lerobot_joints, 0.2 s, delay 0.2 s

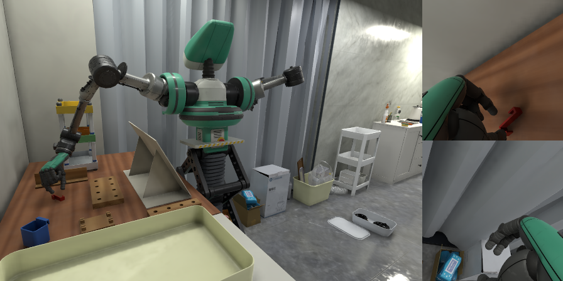R joints 65 137 -61 128 -85 47 -153, 303 -524 296, 1 0 -100, 91 -41 1, 36, tips 15 21 124, 24 73 126, 6 73 126, -10 40 66, -21 39 60. L joints 46 119 -101 100 -112 61 -68, 1 686 46, -30 -17 -94, 50 -86 -1, 12, tips 15 -28 125, 16 -66 126, 6 -44 74, -10 -40 66, -22 -39 59. Torso joints 274. Base. Camera -1011 601 479, 83 -50 -25, -51 -86 4
{"right_j1.pos": 64.9, "right_j2.pos": 136.6, "right_j3.pos": -61.1, "right_j4.pos": 127.9, "right_j5.pos": -84.9, "right_j6.pos": 47.2, "right_j7.pos": -153.1, "right_grip.pos": 38, "right_thumb_x.pos": 15.1, "right_thumb_y.pos": 21.5, "right_thumb_z.pos": 124.3, "right_index_x.pos": 23.6, "right_index_y.pos": 72.6, "right_index_z.pos": 125.8, "right_middle_x.pos": 5.9, "right_middle_y.pos": 72.6, "right_middle_z.pos": 125.7, "right_ring_x.pos": -9.5, "right_ring_y.pos": 40.4, "right_ring_z.pos": 65.5, "right_little_x.pos": -21.3, "right_little_y.pos": 39.0, "right_little_z.pos": 59.7, "left_j1.pos": 46.3, "left_j2.pos": 119.2, "left_j3.pos": -101.3, "left_j4.pos": 100.2, "left_j5.pos": -112.1, "left_j6.pos": 60.8, "left_j7.pos": -68.2, "left_grip.pos": 13, "left_thumb_x.pos": 15.1, "left_thumb_y.pos": -27.7, "left_thumb_z.pos": 124.7, "left_index_x.pos": 15.5, "left_index_y.pos": -66.0, "left_index_z.pos": 125.7, "left_middle_x.pos": 6.5, "left_middle_y.pos": -43.7, "left_middle_z.pos": 74.1, "left_ring_x.pos": -10.0, "left_ring_y.pos": -40.1, "left_ring_z.pos": 65.7, "left_little_x.pos": -21.6, "left_little_y.pos": -38.6, "left_little_z.pos": 59.0, "t1.pos": 273.8, "forward.pos": 0.0, "left.pos": 0.0, "turn_left.pos": 0.0}

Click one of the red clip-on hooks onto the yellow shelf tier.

{"right_j1.pos": 65.0, "right_j2.pos": 136.6, "right_j3.pos": -61.2, "right_j4.pos": 127.9, "right_j5.pos": -84.9, "right_j6.pos": 47.2, "right_j7.pos": -153.2, "right_grip.pos": 37, "right_thumb_x.pos": 15.0, "right_thumb_y.pos": 21.7, "right_thumb_z.pos": 124.3, "right_index_x.pos": 24.2, "right_index_y.pos": 73.0, "right_index_z.pos": 125.7, "right_middle_x.pos": 5.9, "right_middle_y.pos": 72.5, "right_middle_z.pos": 125.7, "right_ring_x.pos": -9.6, "right_ring_y.pos": 40.3, "right_ring_z.pos": 65.5, "right_little_x.pos": -21.2, "right_little_y.pos": 39.1, "right_little_z.pos": 59.8, "left_j1.pos": 46.3, "left_j2.pos": 113.4, "left_j3.pos": -102.4, "left_j4.pos": 93.4, "left_j5.pos": -110.5, "left_j6.pos": 59.6, "left_j7.pos": -68.0, "left_grip.pos": 12, "left_thumb_x.pos": 15.1, "left_thumb_y.pos": -27.7, "left_thumb_z.pos": 123.9, "left_index_x.pos": 15.4, "left_index_y.pos": -66.2, "left_index_z.pos": 125.8, "left_middle_x.pos": 6.4, "left_middle_y.pos": -43.7, "left_middle_z.pos": 74.2, "left_ring_x.pos": -10.0, "left_ring_y.pos": -40.1, "left_ring_z.pos": 65.7, "left_little_x.pos": -21.4, "left_little_y.pos": -38.6, "left_little_z.pos": 59.1, "t1.pos": 273.7, "forward.pos": 0.0, "left.pos": 0.1, "turn_left.pos": 0.0}
